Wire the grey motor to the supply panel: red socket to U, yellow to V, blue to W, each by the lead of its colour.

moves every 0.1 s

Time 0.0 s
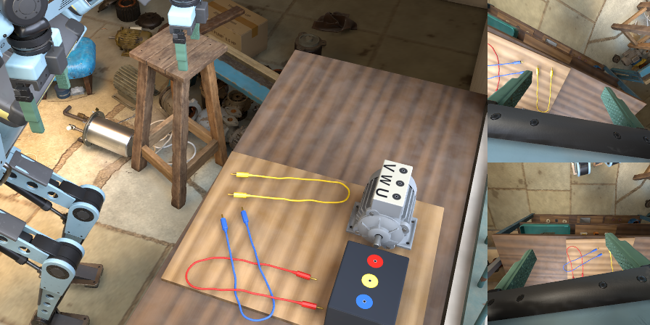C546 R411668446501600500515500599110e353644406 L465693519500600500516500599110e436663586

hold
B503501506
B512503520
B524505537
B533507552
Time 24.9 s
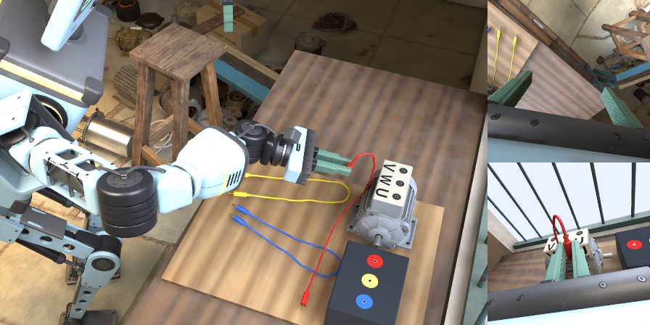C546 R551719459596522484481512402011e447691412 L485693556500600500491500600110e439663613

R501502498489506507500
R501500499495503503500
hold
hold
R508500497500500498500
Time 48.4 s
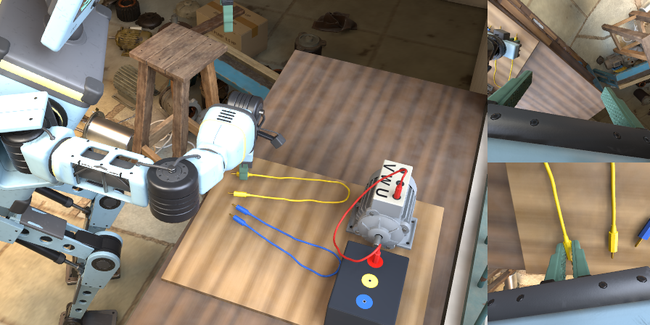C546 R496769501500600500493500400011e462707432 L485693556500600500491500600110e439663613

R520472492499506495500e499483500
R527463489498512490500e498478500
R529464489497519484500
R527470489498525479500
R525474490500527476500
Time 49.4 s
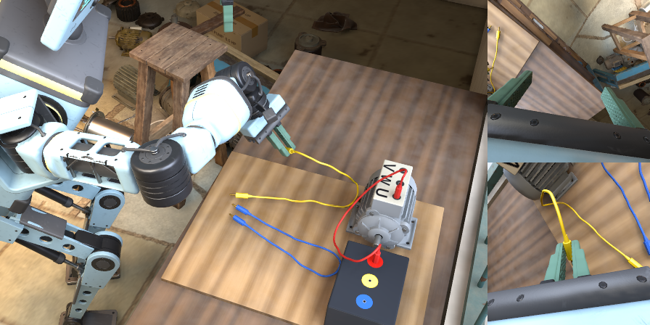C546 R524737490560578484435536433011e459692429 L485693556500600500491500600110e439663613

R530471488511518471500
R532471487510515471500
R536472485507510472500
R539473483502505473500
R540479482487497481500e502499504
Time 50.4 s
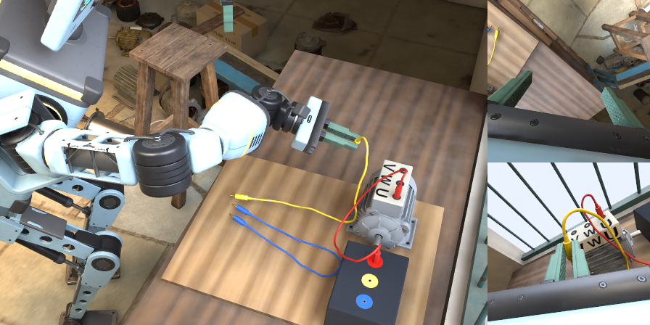C546 R558719477593526475468527409011e459688432 L485693556500600500491500600110e439663613

R506502498475493507500
R504502499485496505500
R502500499493498503500
hold
hold
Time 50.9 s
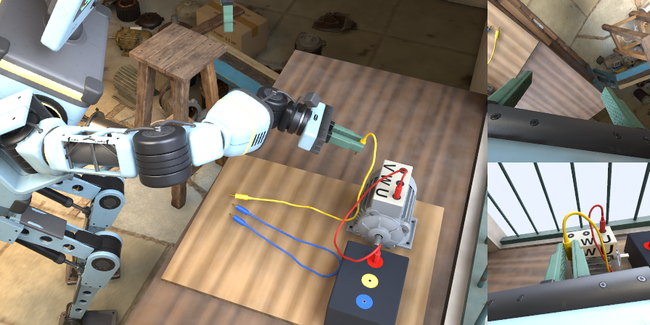C546 R560719476593526475474500403011e459686434 L485693556500600500491500600110e439663613

hold
R508501498499500497500
R517501495499500495500
R526501492498500492500
R532500491497500489500e510514515
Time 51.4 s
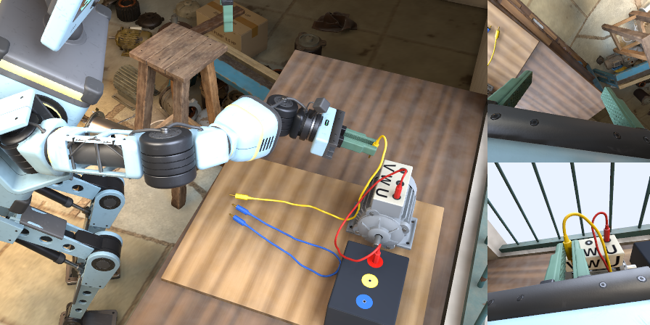C546 R567719474595519474474500404011e461689436 L485693556500600500491500600110e439663613

R533501491496500487500e511517518
R530501492496499487500
R526504492497499491500
R521505493
R514506496
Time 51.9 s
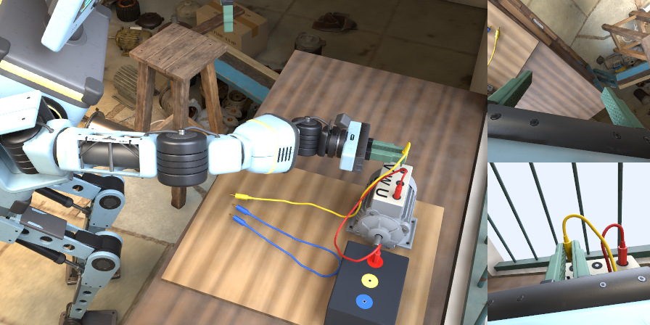C546 R583721470597501474474500403011e466699445 L485692556500600500491500600110e439663613

R507505498
R503506499
R501506500
R500507501
R499507500
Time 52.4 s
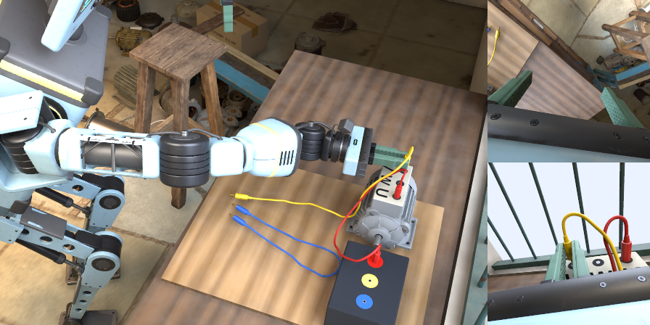C546 R584725470597501474474500403011e467702447 L485693556500600500491500600110e439663613

R500507500
R500507500
R500506500
hold
hold
hold
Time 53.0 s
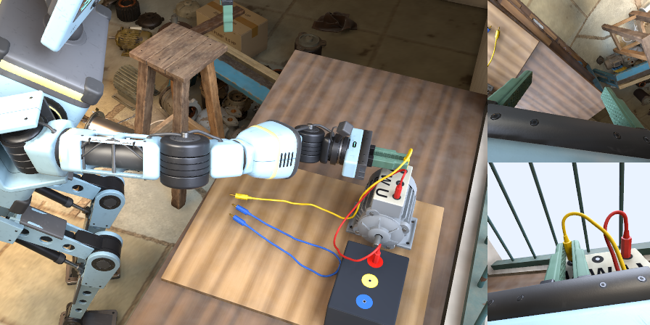C546 R584726470597500474474500403011e467703447 L485693556500600500491500600110e439663613

R500506500
R500510500
R499514500501500503500
R500517500501500504500
R500518500501500505500
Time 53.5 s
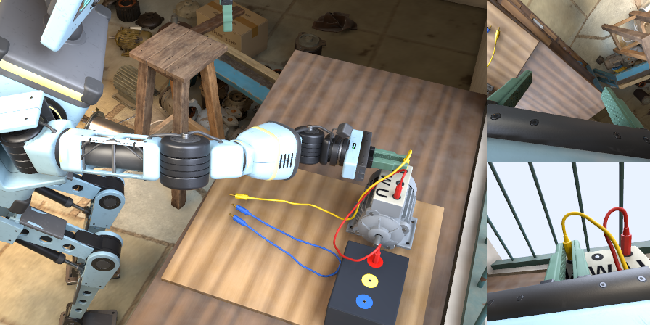C546 R584727470597500474474500403011e467704447 L485692556500600500491500600110e439663613

R499518500
R499515500
R499514500
R499510500500500503500
R499505500500500502500
R499501500500500501500
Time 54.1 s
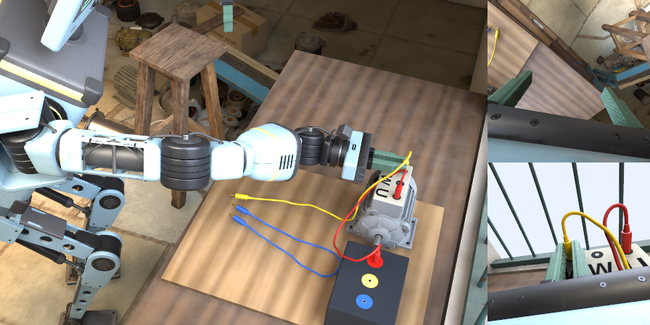C546 R584728470597500474474500403011e467704447 L485693556500600500491500600110e439663613

R499498500
R499497500
Re500495501
hold
hold
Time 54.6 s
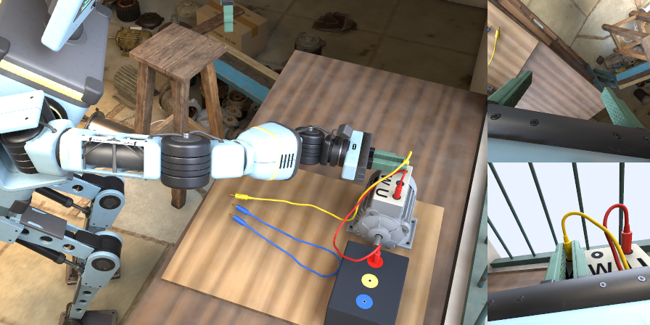C546 R584728470597501474474500403011e467703447 L485693556500600500491500600110e439663613

R499499500
hold
hold
hold
R500500500
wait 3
R500500500500500500513
hold
hold
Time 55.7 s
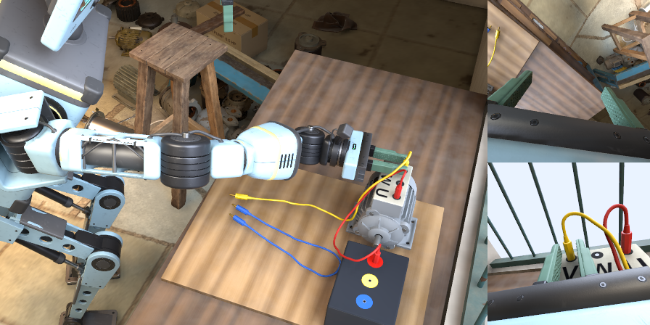C546 R584728470597501474474500403024e467703448 L485693556500600500491500600110e439663613

hold
hold
R494498501
R485495504
R473495506501500504500
R460497508503500510500
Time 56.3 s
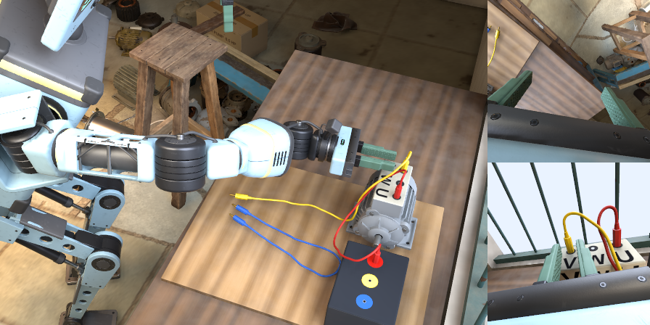C546 R575726471596506474474500403024e466699442 L485693556500600500491500600110e439663613

R451499510504500515500e485473473
R446503511505500520500e483471475
R444507510506500524500e483474478
R444511509507500527500e483478480
R446511509507500528500
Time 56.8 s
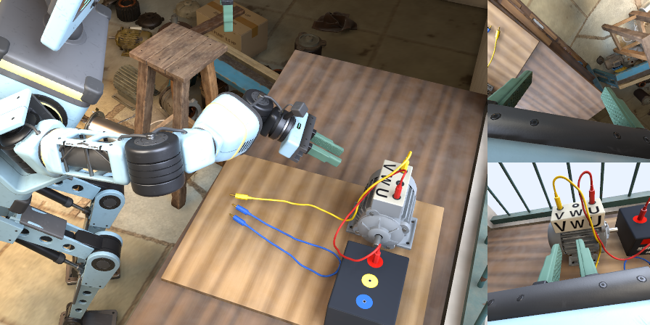C546 R546729476586546477475499403024e457686428 L485692556500600500491500600110e439663613

R447515508507500529500e488495483
R449515507507500528500e491501485
R450517507508500529500e493502488
R451518507508500529500e494501491
R453520506508499529500e496503493
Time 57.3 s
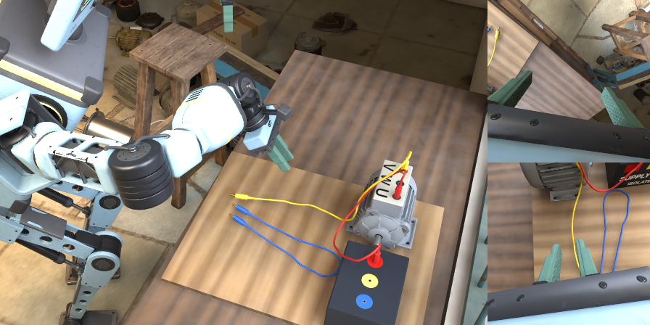C546 R518738480551585486477498403024e452684421 L485693556500600500491500600110e439663613

R454522506508499529500e498506494
R455524506508499529500e500510495
R458527505508499528500e502515496
R465531504507500524500e503517497
R475530503505500518500e503515498
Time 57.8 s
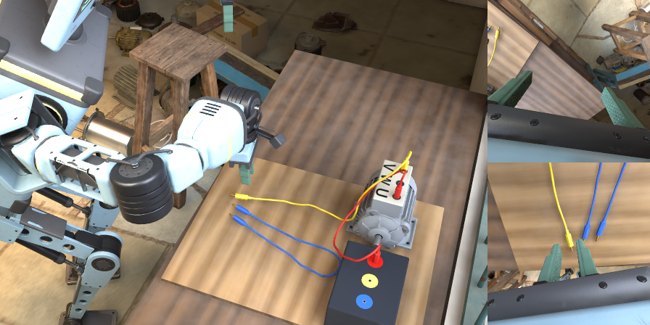C546 R497753482505600499479500402024e452690418 L485693556500600500491500600110e439663613

R486525502
R495516501501500503500
R498508500
hold
hold
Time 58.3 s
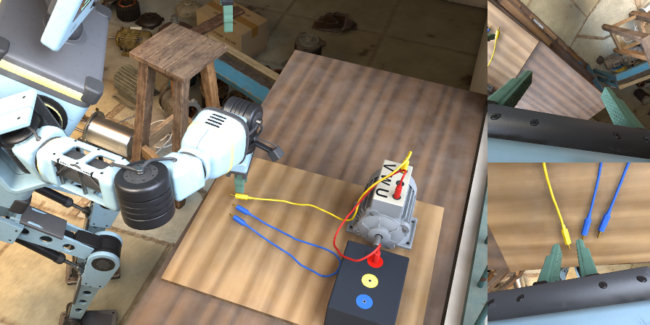C546 R494759482500600500479500402024e453694418 L485693556500600500491500600110e439663613

R502508502500499500500
R503517504
R502523503500499500500
R501523501
R501518500
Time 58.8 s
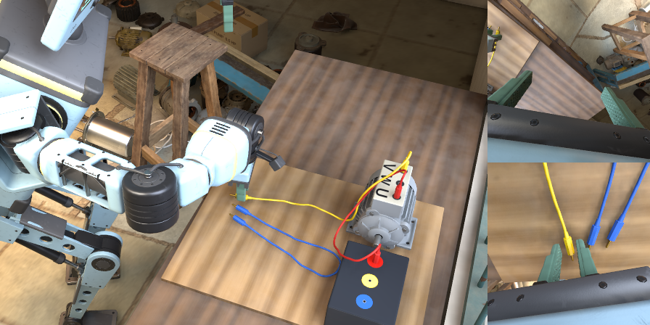C546 R495768483499600500480500402024e454698419 L485693556500600500491500600110e439663613

R500512501e502503502
R500506501e501498502
Re500500500
hold
R500501499500500500476
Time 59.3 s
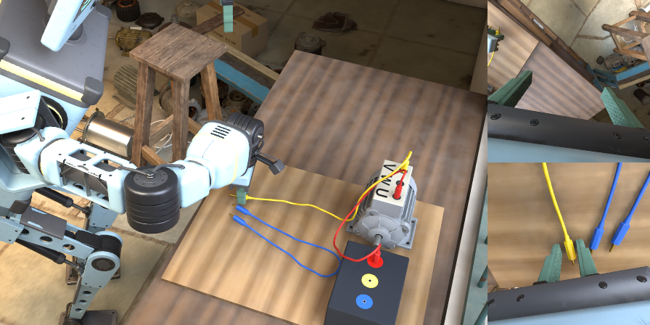C546 R495771483500600500480500402024e455699420 L485693556500600500491500600110e439663613

hold
hold
hold
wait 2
R502493495
R505483489500500499500
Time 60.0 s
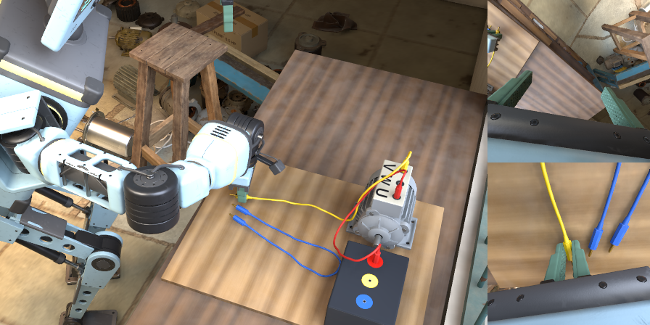C546 R496770483500600500481500402011e454699419 L485693556500600500491500600110e439663613

R511468480498497496500
R516457472496494492500e485481486
R518456469493490486500e482478485
R518461469489486480500
R518462469486484478500
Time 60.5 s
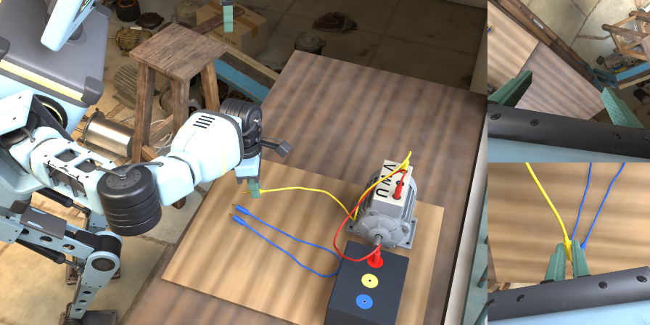C546 R504749468522597492495493400011e446690411 L485693556500600500491500600110e439663613

R518461469485484478500
R519461468484485478500e480503481
R519461466483487479500e480509480
R520462462483489479500e479511481
R521463459483491479500
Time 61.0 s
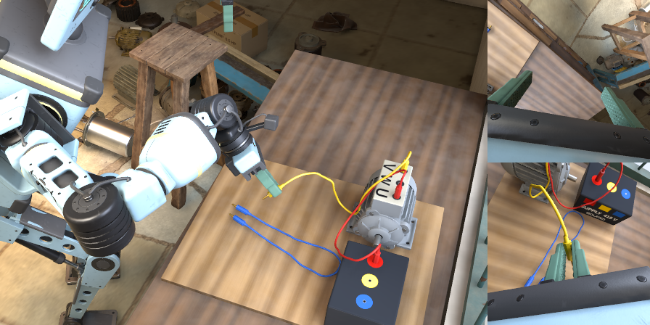C546 R513730452559578478511465407011e435692401 L485693556500600500491500600110e439663613

R522465455486495478500
R522469453492500478500
R524479454506509478500
R524489459521516478500
R521497470528517481500
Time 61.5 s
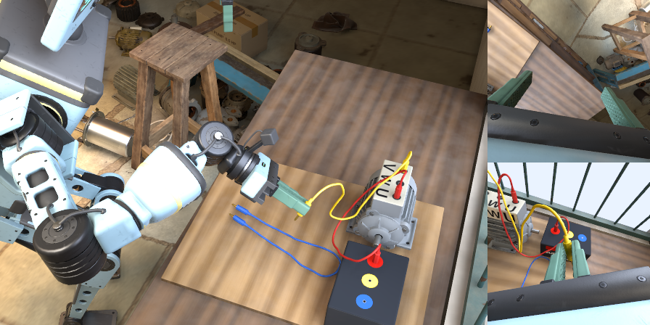C546 R526714428583547469490457410011e424699393 L485692556500600500491500600110e439663613

R515502483528516485500
R509502492522512490500
R506501498514507494500
hold
R501501500502501500500
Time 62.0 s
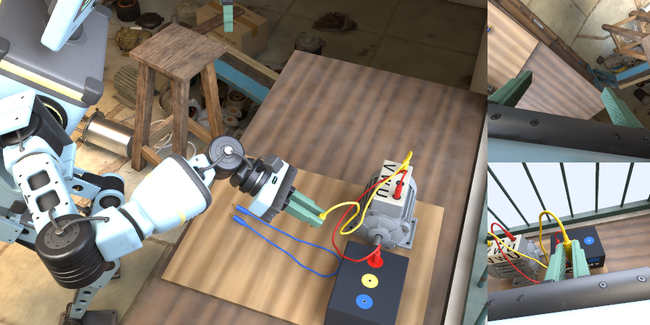C546 R532714421585542468465500406011e424701393 L485693556500600500491500600110e439663613

hold
hold
R501505497498500497500
R503511494497500493500
R506517490496500490500e493508496
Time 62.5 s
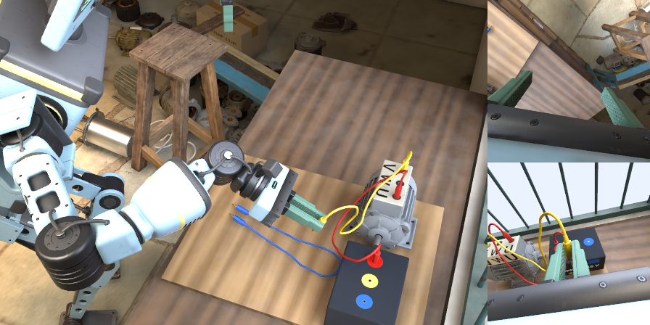C546 R533717419586538467464500407011e424702392 L485693556500600500491500600110e439663613

R507520489495500487500e494508497
R507522488494500486500
R507524488494500486500
R509522487494500485500
R510521487495499486500
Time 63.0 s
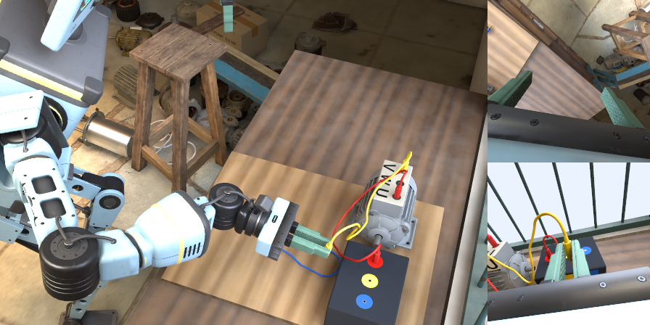C546 R537728414592515464464500407011e423709391 L485693556500600500491500600110e439663613

R513520488496499490500
R517519487497500494500
R522515487
R526509489
R529504495
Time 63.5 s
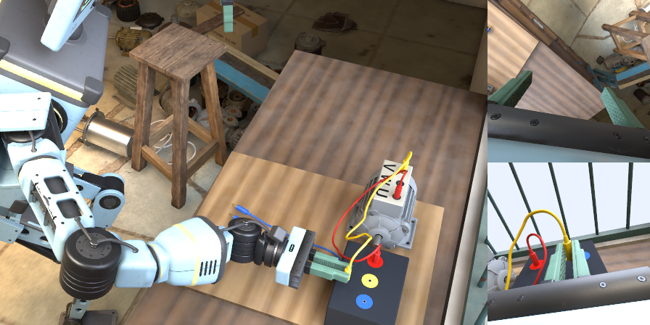C546 R548738406594500465465500406011e430713395 L485693556500600500491500600110e439663613

R529502502
R524501508
R516501511e516499512
R509502508e510497508
R505503504
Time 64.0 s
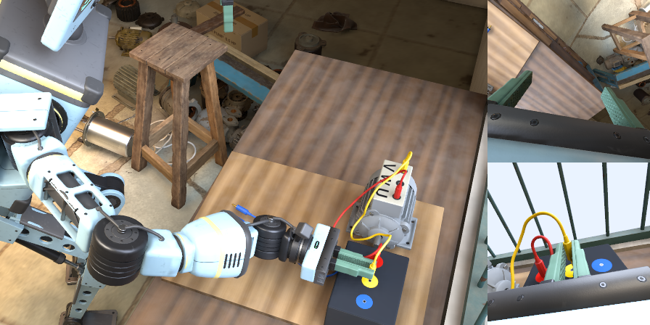C546 R559739410594501465465500406011e440713402 L485693556500600500491500600110e439663613

R502505501
R500506500
R500506500
R500507500
R500507500
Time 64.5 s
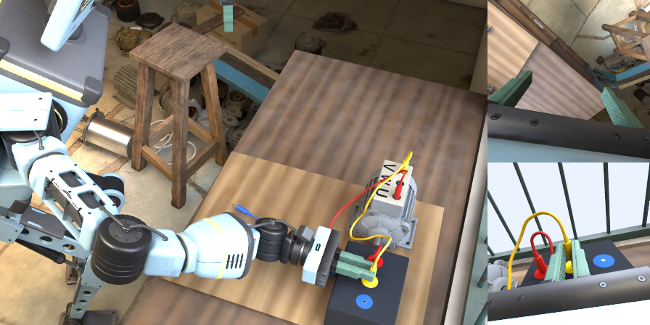C546 R560741410594500465465500406011e441715403 L485693556500600500491500600110e439663613

R500508500
hold
hold
hold
hold
R500505499
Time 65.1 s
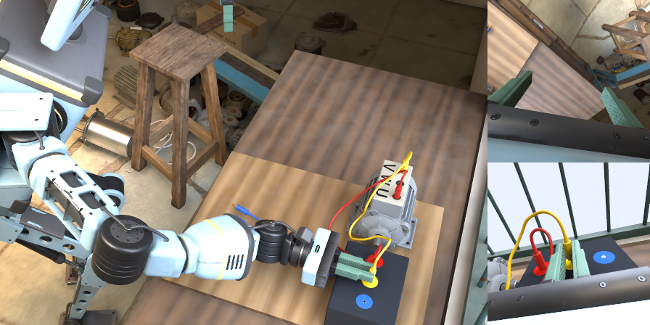C546 R560743410594500465465500406011e441715404 L485693556500600500491500600110e439663613

R500508500
R500512500501500502500
R500516500501500503500
R500516500501500504500
R500514500
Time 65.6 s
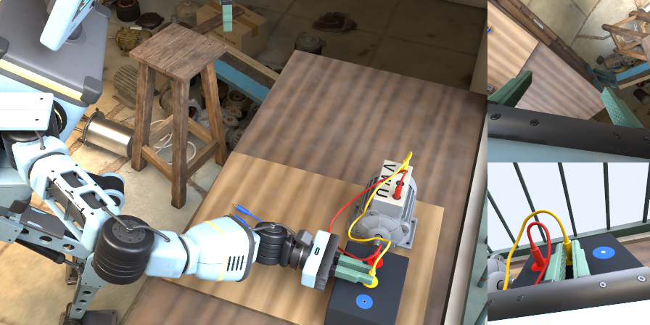C546 R560745410593500464464500407011e442717404 L485692556500600500491500600110e439663613

hold
hold
R500508500501499503500
R500503500500499501500
R500499500
